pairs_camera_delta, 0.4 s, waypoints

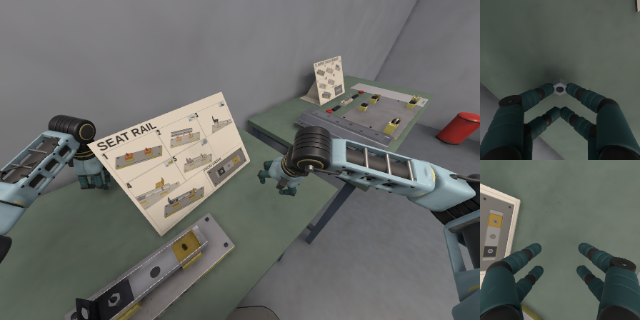R 111 68 505, -11 40 91, 87 49 -11, 50, tips 18 -33 131, 19 33 131, -19 33 131, -19 -33 131. L -497 85 567, -22 76 61, 32 65 -69, 14, tips 19 15 130, 19 -15 130, -19 -5 127, -19 7 127. Base. Camera 1345, 0 -73 -68

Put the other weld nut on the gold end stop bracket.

R: position x=+0 y=+0 z=+0 thumb thumb_x=+0 thumb_y=+0 thumb_z=+0 index index_x=+0 index_y=+0 index_z=+0 middle middle_x=+0 middle_y=+0 middle_z=+0 ring ring_x=+0 ring_y=+0 ring_z=+0 | L: position x=+0 y=-11 z=-11 rotation rx=-0.1 ry=+0.0 rz=+0.0 grip=-14 thumb thumb_x=+0 thumb_y=-4 thumb_z=-1 index index_x=+0 index_y=+6 index_z=-2 middle middle_x=+0 middle_y=-2 middle_z=+2 ring ring_x=+0 ring_y=+2 ring_z=+2 | base forward=+0 left=+0 turn_left=+0.0
